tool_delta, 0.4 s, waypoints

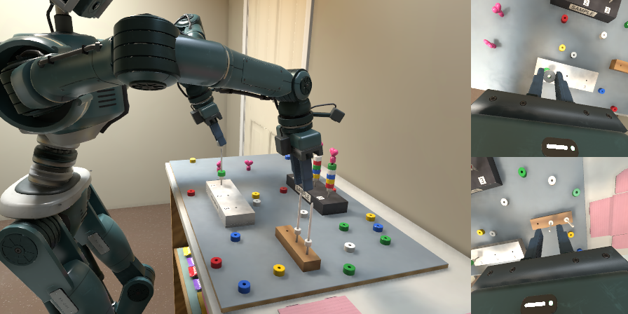R 152 275 683, 20 98 6, 30 0 -95, 28. L -38 268 983, 39 91 13, 31 1 -95, 23. Base. Camera 460, 1 31 95, 100 -2 0

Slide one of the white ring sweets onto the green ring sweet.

R500500500 L498500515500500500496 B500500500
